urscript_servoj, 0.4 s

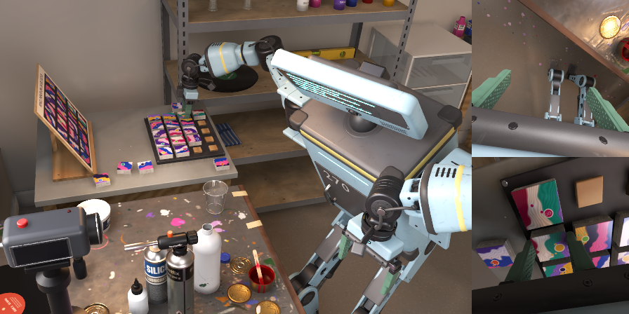R joints 105 120 -101 73 -70 62 149, 121 -811 33, 13 -6 -99, 37 93 -1, 45. L joints 10 135 39 140 127 -65 65, 324 219 212, 0 -2 -100, 0 -100 2, 110. Torso joints 354. Base. Camera 1027 601 1026, -52 -63 -58, -79 61 5
servoj([1.8294, 2.0972, -1.7575, 1.2663, -1.2239, 1.0884, 2.5951]) # right
rq_move(151) # right
servoj([0.1783, 2.3624, 0.6838, 2.4378, 2.2157, -1.1284, 1.1365]) # left
rq_move(0) # left
set_torso([0.354])
set_base([0.000, 0.000, 0.0000])

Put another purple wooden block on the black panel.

servoj([1.8272, 2.0991, -1.7544, 1.2668, -1.2235, 1.0897, 2.5942]) # right
rq_move(116) # right
servoj([0.1787, 2.3607, 0.6827, 2.4380, 2.2150, -1.1291, 1.1356]) # left
set_base([0.000, 0.000, 0.0001])
